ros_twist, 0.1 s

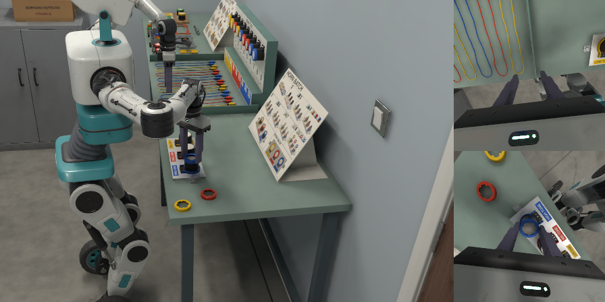R 303 -287 67, 0 0 -100, -57 82 0, 53. L 330 194 131, 0 0 -100, -13 -99 0, 60. Base. Camera -80 -1683 937, 30 81 -50, 95 -32 5

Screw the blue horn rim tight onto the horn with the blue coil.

right_twist: {linear: {x: 0.004, y: -0.005, z: 0.002}, angular: {x: 0.00, y: 0.00, z: 0.00}}
right_gripper: {position: 0.043}
left_twist: {linear: {x: 0.000, y: 0.000, z: 0.000}, angular: {x: 0.00, y: 0.00, z: 0.00}}
left_gripper: {position: 0.060}
cmd_vel: {linear: {x: 0.000, y: 0.000}, angular: {z: 0.00}}
